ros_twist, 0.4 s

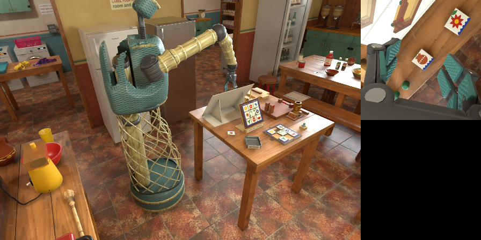R 787 97 143, -7 -13 -99, -66 75 -5, 76. Base. Camera -66 -1597 1001, 18 83 -53, 97 -24 -5

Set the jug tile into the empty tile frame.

twist: {linear: {x: 0.003, y: 0.048, z: -0.088}, angular: {x: -0.22, y: 0.63, z: -0.82}}
gripper: {position: 0.076}
cmd_vel: {linear: {x: 0.000, y: 0.000}, angular: {z: 0.000}}
